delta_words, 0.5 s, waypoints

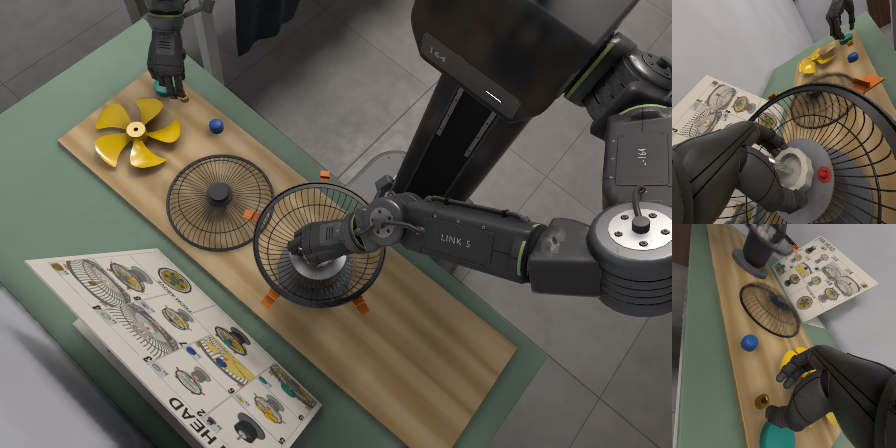R -231 888 662, 0 100 0, -3 0 -100, 30, tips 13 18 104, 20 61 105, 5 61 105, -9 34 56, -18 33 50. L 53 817 291, 1 100 0, 100 -1 -3, 49, tips 13 -9 105, 20 -70 105, 5 -70 105, -8 -33 50, -18 -34 45. Base. Camera 947, 9 92 38, 100 -10 0

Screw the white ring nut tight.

R away 1 open 1t500500500i500500500m500500500l499500499 L left 2 away 1 cw 21 tipleft 1 close 14t500482498i499511499m500510498r500499498l500499499 B500500500
